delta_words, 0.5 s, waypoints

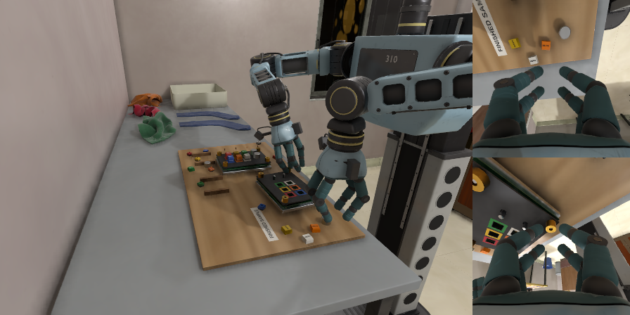R 169 342 736, 33 93 -16, 47 -1 88, 22, tips 18 -19 131, 19 19 131, -19 18 131, -19 -19 131. L 193 310 463, 0 100 0, 99 0 12, 23, tips 19 19 131, 19 -20 131, -19 -19 131, -19 19 131. Base. Camera 403, 0 39 92, 100 0 0

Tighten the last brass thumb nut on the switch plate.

R left 2 up 1 away 17 ccw 72 close 1t500500500i500500500m500500500r500501500 L right 0 close 1t500500500i500500500m500500500r500500500 B500500500
